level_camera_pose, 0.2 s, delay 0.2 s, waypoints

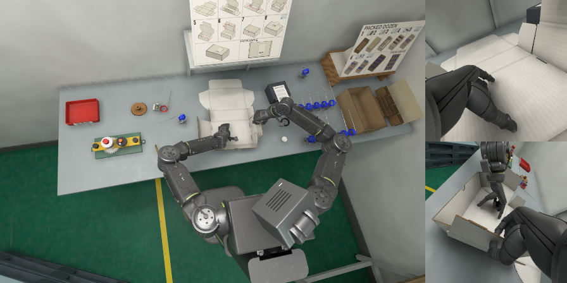R 350 1009 416, 11 99 -9, -99 11 8, 0, tips 13 25 92, 18 36 86, 6 39 53, -9 39 52, -18 35 43. L 208 1122 404, 41 91 3, 6 0 -100, 61, tips 14 11 103, 13 -88 104, 6 -37 62, -9 -34 56, -18 -33 50. Base. Camera 1133, 9 95 29, 100 -9 0
R587752354511599491401511508000t500500500i500500500m500500500r500500500l500500500 L552781351541591503506500400061t500500500i500500500m500500500r500500500l500500500 B500500500

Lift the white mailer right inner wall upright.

R587753354510599490401511508000t502512493i502495498m500499500r500498499 L552783351541591503506501400047t497490502i498513502m500500499r500499500
